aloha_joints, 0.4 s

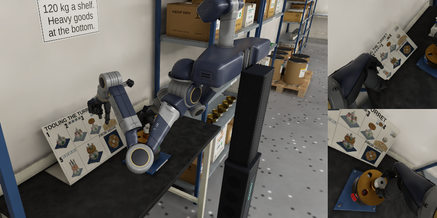R joints -18 34 -58 99 -9 -113 79, 363 86 194, 0 0 -100, 98 -18 0, 20, tips 16 22 124, 15 68 125, 6 45 63, -10 43 56, -22 42 50. L joints 82 57 -56 118 68 -96 2, 405 332 341, 0 0 -100, -97 26 0, 24, tips 15 -19 125, 15 -74 125, 6 -43 74, -10 -40 66, -21 -39 60. Torso joints 754. Base. Camera -391 1029 892, 51 -74 -44, -81 -58 2
[1.438, 0.996, -0.969, 2.064, 1.192, -1.668, 0.032, 0.25, 0.015, -0.019, 0.125, 0.015, -0.074, 0.125, 0.006, -0.043, 0.074, -0.010, -0.040, 0.066, -0.021, -0.039, 0.060, -0.313, 0.591, -1.010, 1.727, -0.155, -1.965, 1.373, 0.20, 0.016, 0.022, 0.124, 0.015, 0.068, 0.125, 0.006, 0.045, 0.063, -0.010, 0.043, 0.056, -0.022, 0.042, 0.050, 0.754, 0.000, 0.000, 0.000]

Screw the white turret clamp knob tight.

[1.438, 0.996, -0.969, 2.063, 1.192, -1.667, 0.031, 0.25, 0.015, -0.019, 0.125, 0.015, -0.074, 0.125, 0.006, -0.044, 0.073, -0.010, -0.040, 0.066, -0.021, -0.039, 0.060, -0.032, 0.521, -1.150, 1.871, -0.017, -1.672, 0.909, 0.26, 0.016, 0.019, 0.124, 0.015, 0.073, 0.125, 0.006, 0.045, 0.063, -0.010, 0.043, 0.056, -0.021, 0.041, 0.051, 0.754, 0.000, 0.000, 0.000]
